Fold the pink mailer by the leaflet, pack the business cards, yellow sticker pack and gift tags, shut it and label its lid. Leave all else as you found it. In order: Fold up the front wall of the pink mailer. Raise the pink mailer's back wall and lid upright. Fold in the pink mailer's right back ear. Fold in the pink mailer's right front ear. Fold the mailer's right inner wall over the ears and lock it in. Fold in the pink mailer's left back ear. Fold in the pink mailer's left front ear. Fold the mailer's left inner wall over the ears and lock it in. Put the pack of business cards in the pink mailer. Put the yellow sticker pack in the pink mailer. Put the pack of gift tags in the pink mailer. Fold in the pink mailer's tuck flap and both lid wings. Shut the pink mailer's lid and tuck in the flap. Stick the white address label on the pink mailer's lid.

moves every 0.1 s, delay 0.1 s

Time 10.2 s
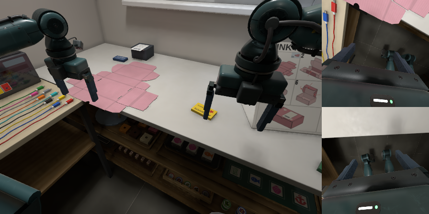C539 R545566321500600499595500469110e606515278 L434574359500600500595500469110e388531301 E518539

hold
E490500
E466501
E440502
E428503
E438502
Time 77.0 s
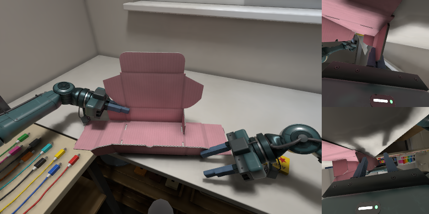C540 R532599313418557504496501400047e633555262 L474589359595531496504500600003e396569290 E500540

R479501529500500499497
R471500518
R468500509500500500486
R470500500
R475500495500500500465
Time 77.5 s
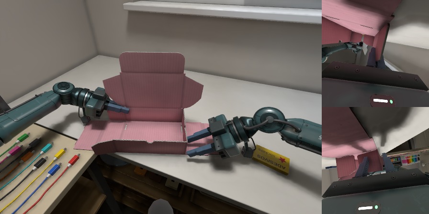C540 R521599325418558504496500400035e624562276 L474589359595530496504500600003e396569290 E500540

R483500494
R491500495499500500500
R497500499494500500500
R499500502488500501500
R499501503483499501500
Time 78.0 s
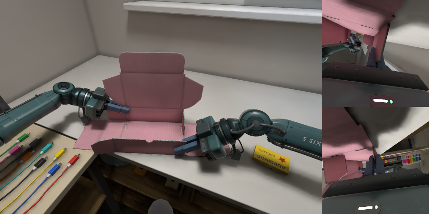C540 R514599323418558502495497400007e621563281 L474589359595530496504500600003e396569290 E500540

R498502503482499501500
R498501501487499501500
hold
R499501498503498500500
R499501496512498499500
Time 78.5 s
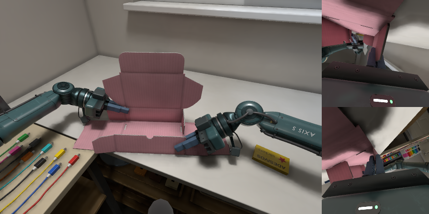C540 R514599325418556491494476403006e618565284 L473589359595530496504500600003e396569290 E500540

R498500494517498499500
R498500495517498499512
R499500498511498500500e502496498
R500500503504498500520
R505500506
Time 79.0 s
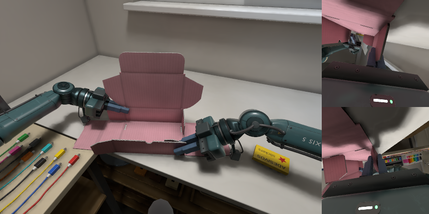C540 R514599324418558504495500400018e621563281 L474589359595530496504500600003e396569290 E500540

R511500507500499500510
R516500506
R518500504
R520501502
R523500501500500500463
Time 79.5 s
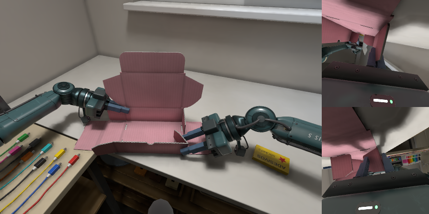C540 R518599326418557504496500400037e623562278 L474589359595530497503500600003e396569290 E500540

R532494502
R538490505502498499500
R533490505507493498500
R522494505511489497500
R516496504512488496500
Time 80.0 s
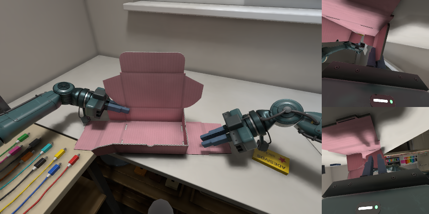C540 R535596328419558503500505400008e629558270 L474589359595530497503500600003e396569290 E500540

R515496505513487496500
R516497505513487496500
R516497505513487496500
R516497504513487495500
R516497504513487495500
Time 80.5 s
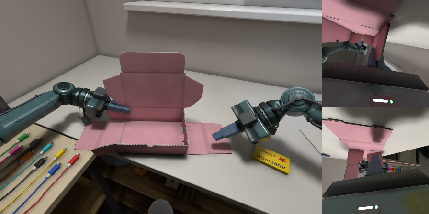C540 R544594330423563498524527407000e629557270 L474589359595530497504500600003e396569290 E500540

R516496505513488496500
R516496505513488496500
R516497504513487496500
R515499504513487496500
R514501504513487496500
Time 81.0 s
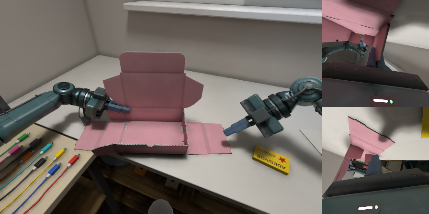C540 R553592332428570496547544424000e630555270 L474589359595530497504500600003e396569290 E500540

R513503505513487496500
R511504505513487496500
R509506504513487496500e500498501
R508507503512488496500e501496500
R508508504513488496500e500500500
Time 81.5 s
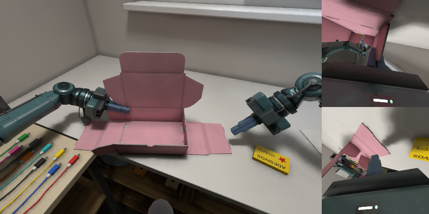C540 R559593335434575497566556450000e630555270 L474589359595530497504500600003e396569290 E500540

R508510504513487496500e500502499
R507511503513487496500
R507511504513488496500
R507510504512488496500
R506508503510490497500
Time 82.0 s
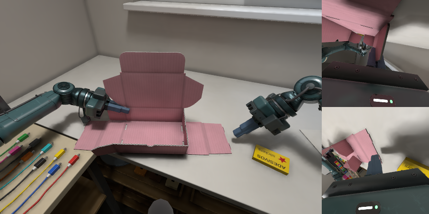C540 R563598336439579500577559478000e630555269 L474589359595530497504500600003e396569290 E500540

R504506502508493497500
R502503501504496498500
hold
hold
hold
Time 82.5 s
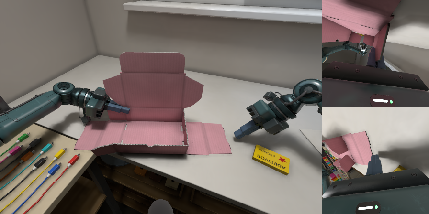C540 R565601337443582502582557497000e630555269 L474589359595530497504500600003e396569290 E500540

hold
hold
R499500500
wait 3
R499505502 L497500500500500494500
R497509503500499500500 L494498500500500489500
R492508503 L494498501500500489500
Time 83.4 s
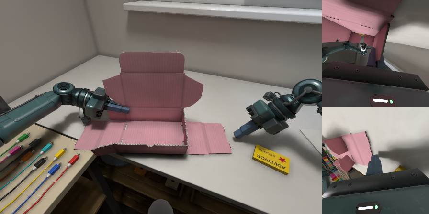C540 R565602338443582503582557496000e630556269 L473589359596528497504500600003e396569290 E500540

R488503502 L496500501500500492500
R485501501
R485499501
R487491500 L499505500
R490483500
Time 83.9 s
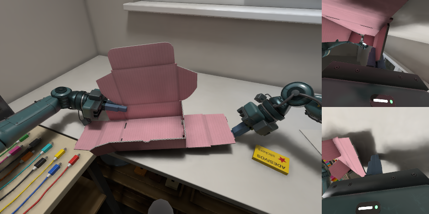C540 R559604338443582502582557497000e627558273 L472587359598518497504500600003e397572289 E500540

R490477501 L500506500500500500500
R488475500 L501506500500500503500e501503499
R482473501 L503507500500500505500
R478473501500500500514 L504505500500500505500
R477476501500500496500 L504505500501500506500
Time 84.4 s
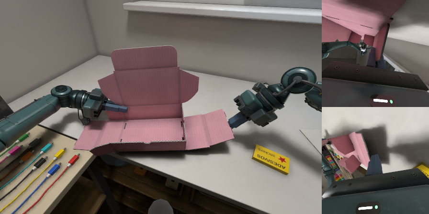C540 R553592339443582502582557497000e626556276 L472588359597523497503500600003e397572289 E500540

R479480500499500490529 L504504500501500505500
R479484500499500485500 L503502500501500504500
R478487501499500483526e475485535
R476490501500500481500e471483536 L501502500
R475494501500500481522e467483535
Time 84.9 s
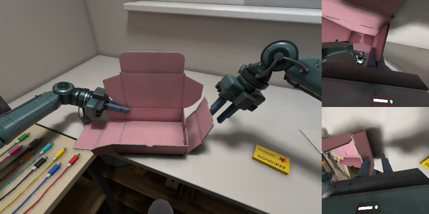C540 R541581339460591501591540497035e617551290 L474589359595530497503500600003e396570290 E500540

R473500501499500481500
R474504501499500481518
R477508501499500483500
R479513501499500486508e468491519
R482520501499500491500e475498513
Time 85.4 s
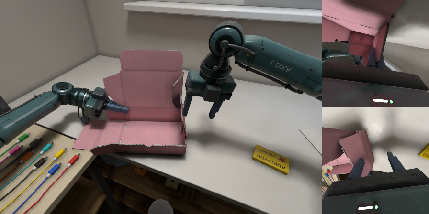C540 R529579340492600501600508496068e598543307 L473589359595530497503500600003e396570290 E500540

R487521501e485504507
R494516501
hold
R499504500
hold
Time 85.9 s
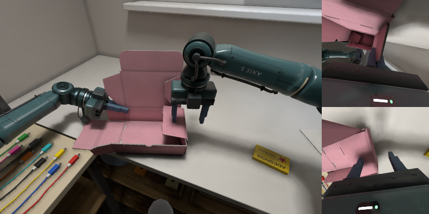C540 R523585340500600501600500496072e591543310 L473589359595530497503500600003e396570290 E500540

R498504501501500501500
R490509503507500500500
R482514506514500499488
R484517509518500497500
R492519510519500495480
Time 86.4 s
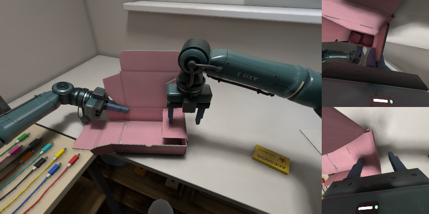C540 R520587340501600508600499496072e589543311 L473589359595530497503500600003e396570290 E500540

R499520511519499494500
R502520510518499493488
R506521509518499492500
R510524510518499492485
R515525509516500492500
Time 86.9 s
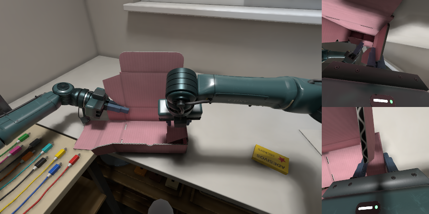C540 R517592345508589545600492498047e587543313 L473590360595530498502499600003e396570290 E500540

R519524508514501492460
R519524508508503492500
hold
hold
hold
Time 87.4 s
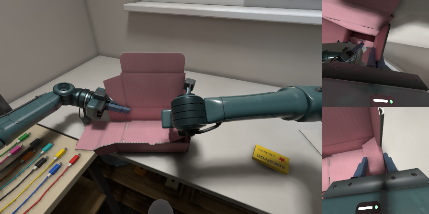C540 R518591346506576565600492500046e590544311 L474589360595530499502499600003e396570290 E500540

hold
hold
hold
hold
hold
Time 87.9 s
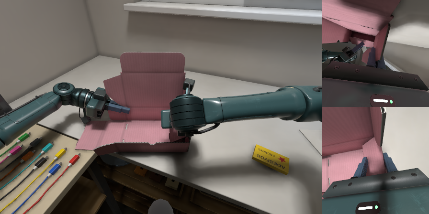C540 R518591346507576565600491499045e590544312 L474589360595530499502499600003e396570290 E500540

R514524504497504493500
hold
hold
hold
hold
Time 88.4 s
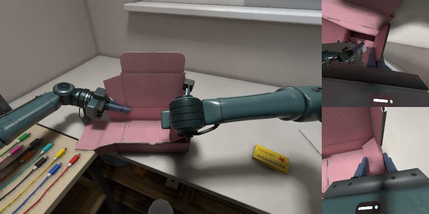C540 R519591346508575566600490499044e589544312 L474589360595530498502499600003e396570290 E500540

hold
hold
hold
hold
hold
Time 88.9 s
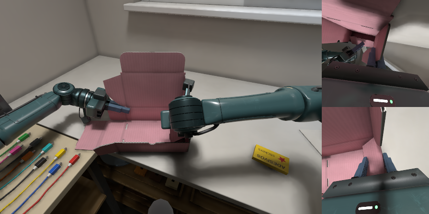C540 R519591346509575566599490498043e589544312 L474589360595530498502499600003e396570290 E500540

hold
hold
hold
R512524504
hold
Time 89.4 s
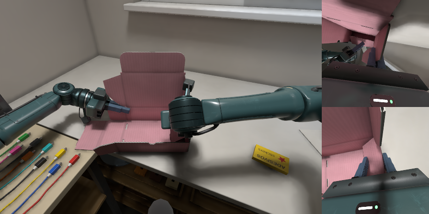C540 R519591346509575566599489498041e589544312 L474589360595530498502499600003e396570290 E500540

hold
hold
hold
hold
hold
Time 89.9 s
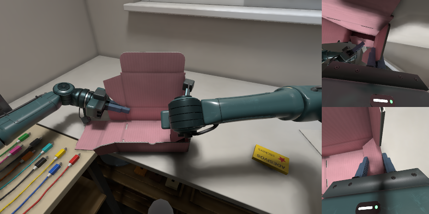C540 R519591346510575566599489498040e589544312 L474589360595530498502499600003e396570290 E500540

hold
hold
hold
hold
hold
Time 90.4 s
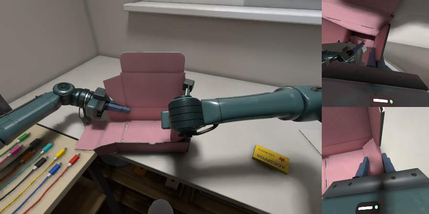C540 R519591346510575566599488498039e589544312 L474589360595530498502499600003e396570290 E500540

hold
hold
hold
hold
R509524504496502498500
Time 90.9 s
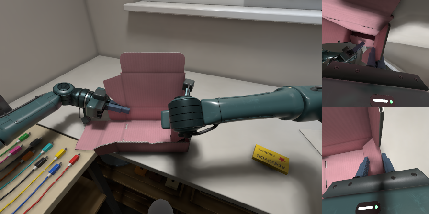C540 R520591346511575566599488498037e589544312 L474589360595530498502499600003e396570290 E500540

R509524504496502501500
R508524503496502507500
R507524503496502511500
R506524503496502508500
hold
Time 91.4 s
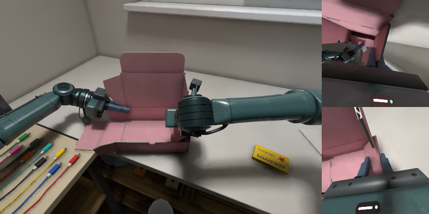C540 R520591347501575566600501498029e594545309 L474589360595530499502499600003e396570290 E500540

hold
hold
R500502502500500500500
hold
hold
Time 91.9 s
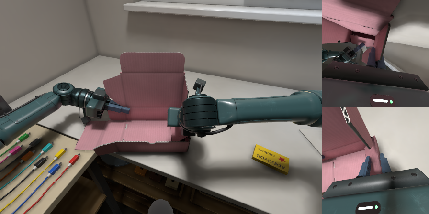C540 R520591346500575566600503497027e596545309 L474589360595530498502499600003e396570290 E500540

hold
hold
R500500500500500500500
hold
hold
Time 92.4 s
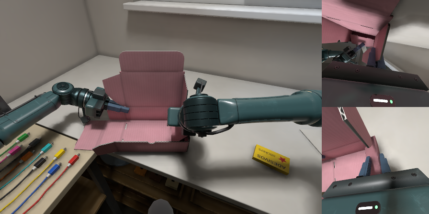C540 R520591346499575566600504497025e596545308 L473589359595530498502499600003e396570289 E500540

hold
R502514502498500494509
R505525503496501489510
R506526503495501485506
R508520502496501485500
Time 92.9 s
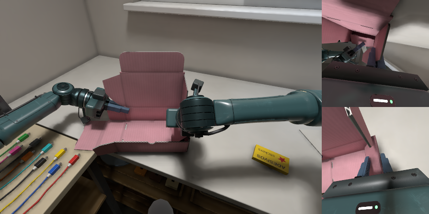C540 R520592347503575566600499497035e593545309 L474589359595530498502499600003e396570290 E500540

R509517501496501489500
R508516501496502493490
R508516501496502495490
R508516501497501496490
R508516501496502496500
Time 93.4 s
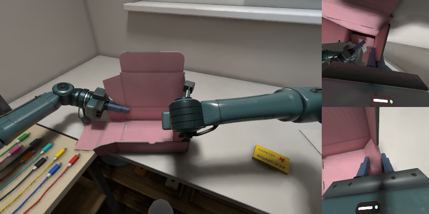C540 R520593347510575565599489497034e589544311 L474589359595530498502499600003e396570290 E500540

R508516501496502499500
R507516501497502506500
R506516500497502511500
R505515500497502507490
R505514500497502501490
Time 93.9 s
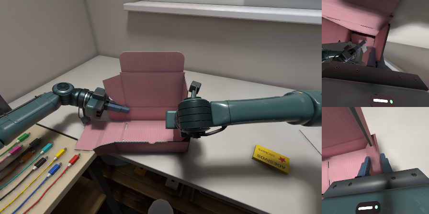C540 R520594347500576565600501498030e595546309 L474589359595530498502499600003e396570289 E500540

R505513500498502498490
R505513500498502498490
R505513500497501498490
hold
hold
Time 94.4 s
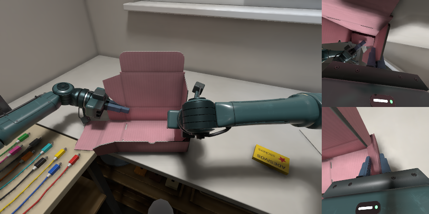C540 R520594347499576565600503497026e596546308 L474589359595530498502499600003e396570289 E500540

hold
hold
R504513500497501499490
hold
R503513500498501499490
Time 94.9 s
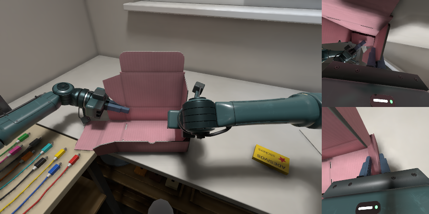C540 R521594347499576565600503497024e596546308 L474589359595530498502499600003e396570289 E500540

R503513500498501499490
R503513500497501499490
hold
hold
hold
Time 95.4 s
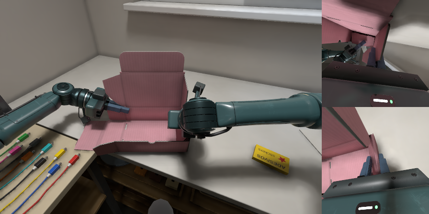C540 R521594347500576565600503497021e596546308 L474589359595530498502499600003e396570289 E500540

hold
hold
R501512500498501499490
hold
hold
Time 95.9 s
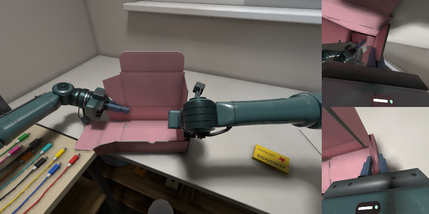C540 R521594347500576564600502497020e596546308 L474589359595530498502499600003e396570289 E500540

hold
hold
hold
hold
hold
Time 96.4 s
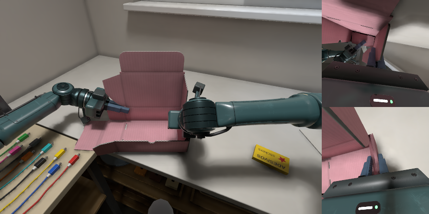C540 R521594347500577564600502497018e596546308 L474589359595530498502499600003e396570289 E500540

hold
hold
hold
hold
hold
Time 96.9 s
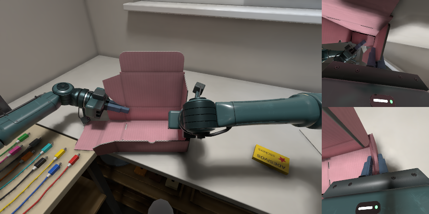C540 R521595347500577564600502497017e596546308 L473589359595530498502499600003e396570289 E500540

R500510500498501500490
hold
R499509501499501500493
R498509501499501500494
R498509501499500500495
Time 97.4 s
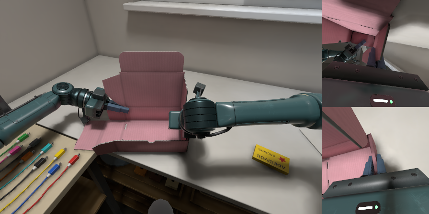C540 R522595347501577564600502497010e596546308 L473589359595530498502499600003e396570289 E500540

R498509501499500500495
R498509501499501501495
hold
hold
hold
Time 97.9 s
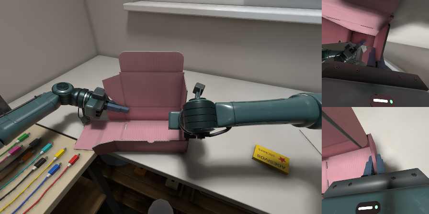C540 R522595347501577564600501497009e596546308 L473589359595530498502499600003e396570289 E500540

hold
hold
hold
hold
R500512501504500500505
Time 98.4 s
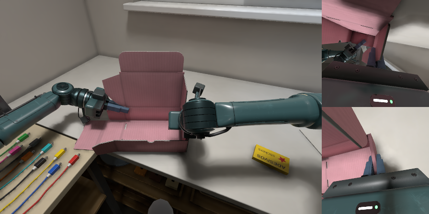C540 R522595347501577564600501497009e596546308 L473589360595530498502499600003e396570289 E500540

R502515501508498499500
R502519501
R502523501501500499500
R502525501499500500500
R502524501499500500508
